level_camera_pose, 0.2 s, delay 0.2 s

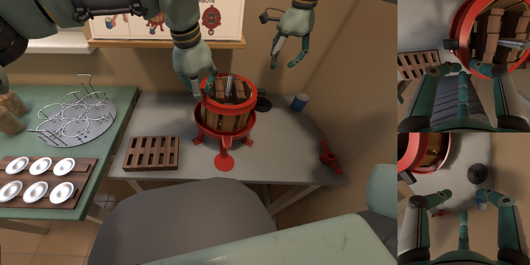R 273 271 522, -1 100 1, 76 0 65, 53, tips 0 -34 146, 30 17 146, -30 17 147. L 5 288 379, 19 97 12, 85 -22 48, 15, tips 0 22 148, 10 -8 144, -9 -8 143. Base. Head -11 51. Camera 523, 0 78 62, 100 0 0
R568568381499600501576500565053t500500500i500500500m500500500 L501572345519597512585478548015t500500500i500500500m500500500 B500500500 E500500

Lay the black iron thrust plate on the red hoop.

R572601390501600503569497572053 L472563338518598512585479548036t500506499i512494502m488495502
